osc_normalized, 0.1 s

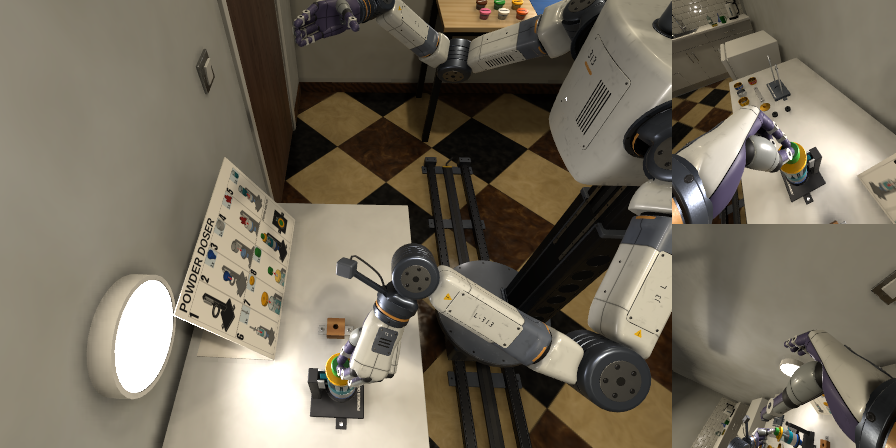R 648 -124 1343, 1 100 10, 100 -1 0, 96, tips 15 -12 123, 21 106 124, 4 106 125, -13 107 122, -28 104 102. L 594 467 1054, 43 -4 -90, -9 -100 0, 0, tips 17 -41 123, 16 -55 125, 6 -43 74, -10 -40 66, -22 -39 59. Camera 583 654 1734, 4 -58 -81, -100 -5 -2

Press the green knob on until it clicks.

[-0.022, -0.017, 0.005, 0.003, -0.005, 0.000, -1.00, 0.000, 0.000, 0.000, 0.000, 0.000, 0.000, 0.000, 0.000, 0.000, 0.000, 0.000, 0.000, 0.000, 0.000, 0.000, 0.003, -0.001, -0.020, 0.000, 0.000, 0.000, 1.00, -0.001, 0.008, -0.001, 0.000, 0.000, 0.000, 0.000, 0.000, 0.000, 0.000, 0.000, 0.000, 0.000, 0.000, 0.000]
